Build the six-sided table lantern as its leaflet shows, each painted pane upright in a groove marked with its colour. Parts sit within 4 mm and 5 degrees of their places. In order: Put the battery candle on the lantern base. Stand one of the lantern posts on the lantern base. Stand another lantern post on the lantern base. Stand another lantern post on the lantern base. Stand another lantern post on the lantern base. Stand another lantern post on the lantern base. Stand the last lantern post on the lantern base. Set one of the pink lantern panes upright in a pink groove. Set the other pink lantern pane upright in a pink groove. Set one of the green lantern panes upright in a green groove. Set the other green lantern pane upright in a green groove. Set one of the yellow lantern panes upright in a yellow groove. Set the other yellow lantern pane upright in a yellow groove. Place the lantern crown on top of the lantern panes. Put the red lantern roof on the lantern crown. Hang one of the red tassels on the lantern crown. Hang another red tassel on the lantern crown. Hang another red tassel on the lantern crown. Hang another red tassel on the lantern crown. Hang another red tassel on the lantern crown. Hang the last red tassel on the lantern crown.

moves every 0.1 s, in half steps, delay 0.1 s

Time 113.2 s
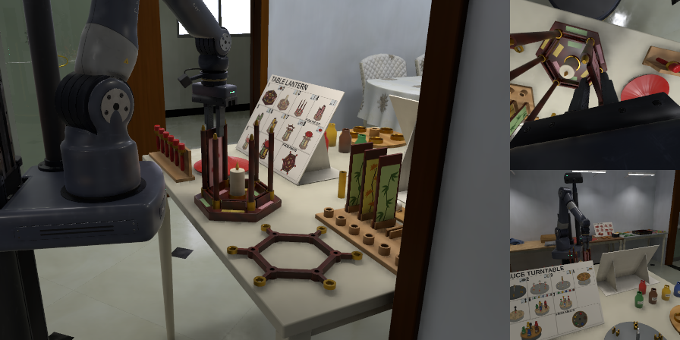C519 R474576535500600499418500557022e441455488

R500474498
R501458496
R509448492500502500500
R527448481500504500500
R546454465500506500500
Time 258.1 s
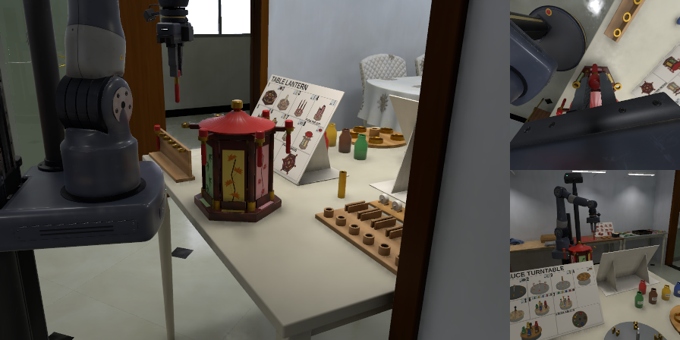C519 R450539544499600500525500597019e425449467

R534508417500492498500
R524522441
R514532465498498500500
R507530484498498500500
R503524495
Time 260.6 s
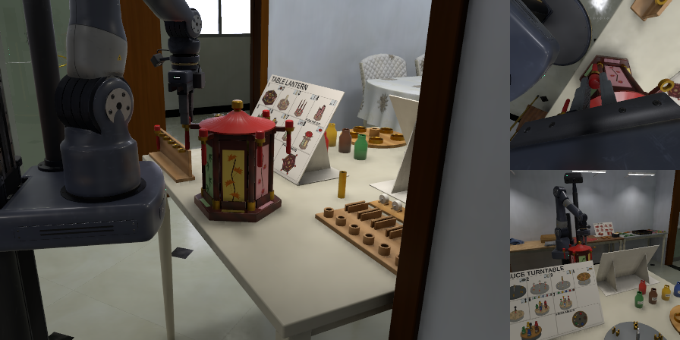C519 R457566527499600500520501598019e429450472

hold
R500498498500500500516
hold
hold
R502500500
hold
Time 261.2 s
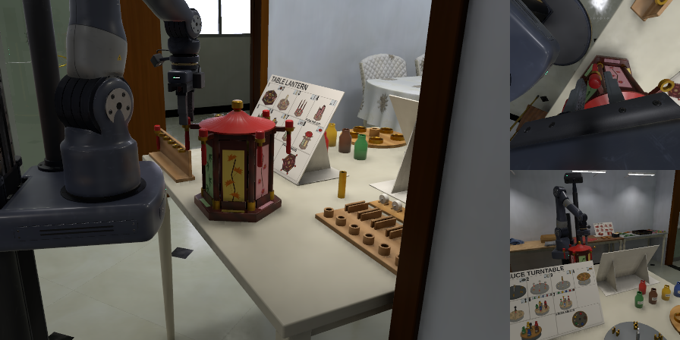C519 R457566527499600500520501598035e429450472

hold
hold
hold
R500488498
R500474498
R497466505
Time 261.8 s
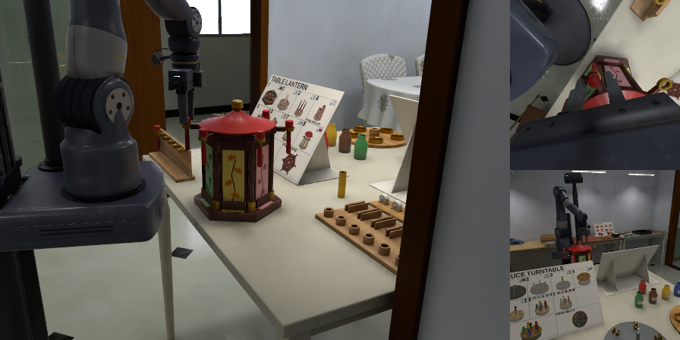C519 R457563527499600500520500598035e428450470

R493464516
R483472540
R473486564
R466500583
R464508592
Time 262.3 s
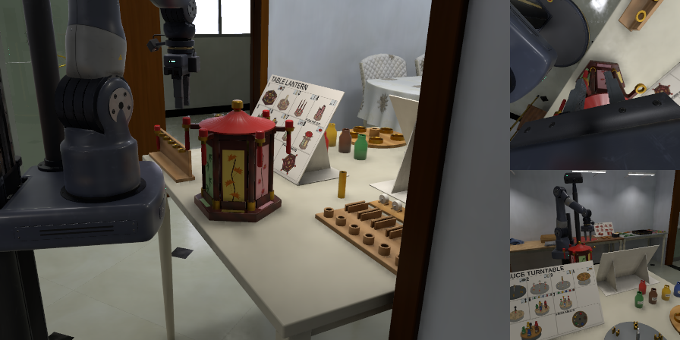C519 R453557538500600499520501598035e428450472

R461516597502500500500
R461520597502500500503
R461524597
R462524594
R462526594
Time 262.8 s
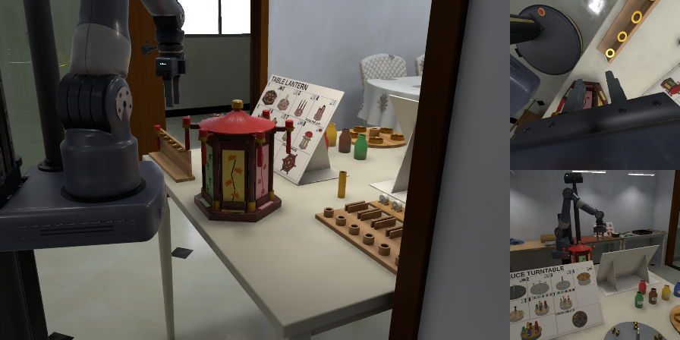C519 R441563568500600499520501598038e430457499

R462528594502500500500
R462530594
R462530592
R464532592
R464532594
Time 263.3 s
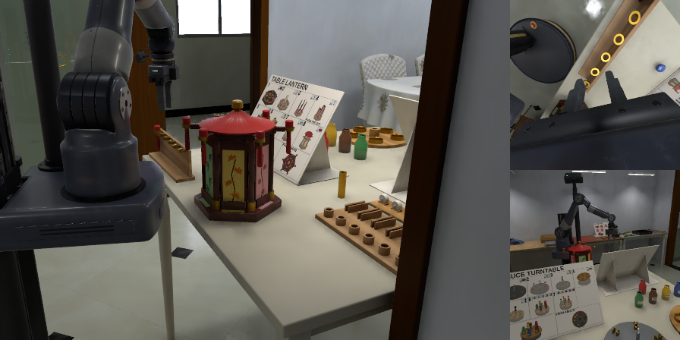C519 R430572594501600499520501598038e427470521

R464534592
R464534592
R466534590
R465536586
R471532572
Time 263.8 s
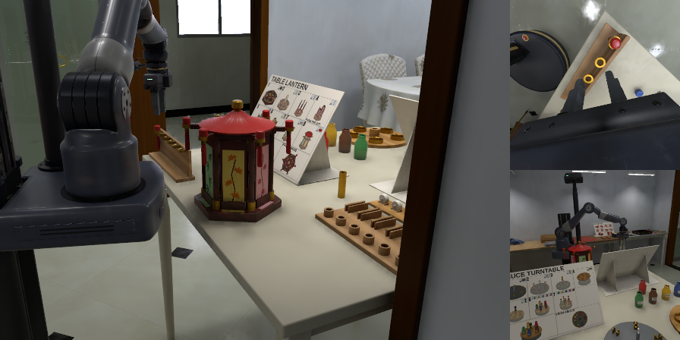C519 R421580616500600499520501598038e423486537

R478528557
R486520537502500500500
R491514520
R497506507
hold
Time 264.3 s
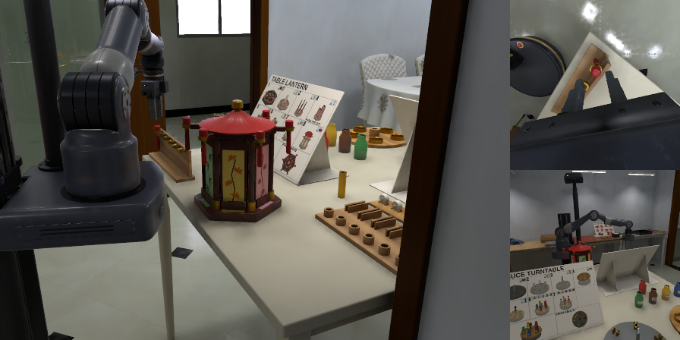C519 R416587628501600500520500598038e420504547

hold
R502508498
R502520500
R502536500
R504544497500500502500
R504536497
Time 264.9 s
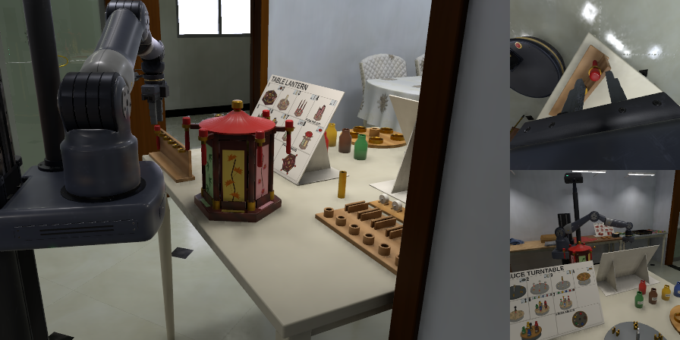C519 R416593629501600500520500598038e420507548

R502522498
R500508498
hold
hold
R500502498498500500473
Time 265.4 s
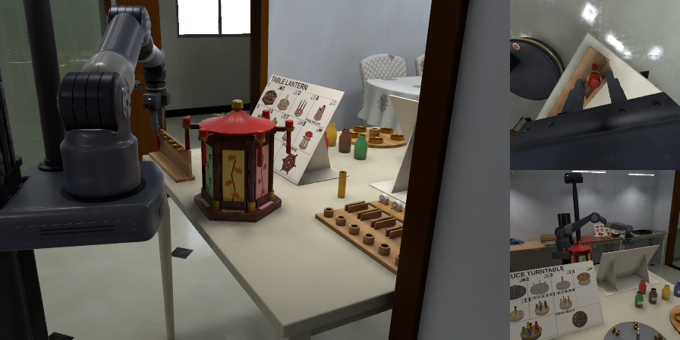C519 R417597628500600500520500598037e421508549

hold
hold
hold
hold
hold
